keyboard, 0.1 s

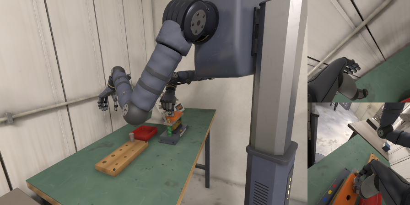R 81 245 792, 0 100 1, -41 1 -91, 12, tips 15 28 124, 15 65 125, 6 45 63, -10 42 57, -22 41 51. L -266 193 821, 0 100 0, 88 0 -48, 59, tips 15 -10 125, 21 -84 126, 4 -84 126, -12 -84 122, -28 -86 110. Base. Camera 1206, -2 21 98, 100 8 0

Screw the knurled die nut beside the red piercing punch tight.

R> d1 e11 x12
